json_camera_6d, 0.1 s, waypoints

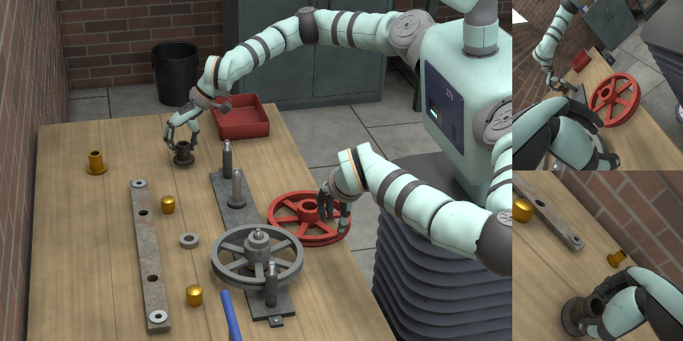R -174 -56 1818, 1 86 52, -98 12 -17, 23, tips 13 21 104, 18 57 106, 4 56 105. L 147 95 1435, 0 85 53, 39 49 -78, 39, tips 13 -14 104, 18 -65 105, 3 -64 105. Base. Camera 970, 0 -85 -53
{"right": {"position": [-0.174, -0.056, 1.818], "rotation": [0.211, 0.502, -0.838, -0.977, 0.119, -0.175], "gripper": 0.023, "thumb": [0.013, 0.021, 0.104], "index": [0.018, 0.057, 0.106], "middle": [0.004, 0.056, 0.105]}, "left": {"position": [0.147, 0.095, 1.435], "rotation": [0.922, -0.204, 0.329, 0.387, 0.493, -0.779], "gripper": 0.039, "thumb": [0.013, -0.014, 0.104], "index": [0.018, -0.065, 0.105], "middle": [0.003, -0.064, 0.105]}, "base": [0.000, 0.000, 0.000]}

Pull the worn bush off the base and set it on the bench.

{"right": {"position": [-0.174, -0.048, 1.822], "rotation": [0.210, 0.504, -0.837, -0.978, 0.117, -0.175], "gripper": 0.008, "thumb": [0.014, 0.038, 0.099], "index": [0.017, 0.044, 0.102], "middle": [0.004, 0.049, 0.102]}, "left": {"position": [0.148, 0.096, 1.435], "rotation": [0.926, -0.199, 0.321, 0.378, 0.494, -0.783], "gripper": 0.039, "thumb": [0.013, -0.013, 0.104], "index": [0.018, -0.065, 0.105], "middle": [0.004, -0.065, 0.105]}, "base": [0.000, 0.001, 0.000]}
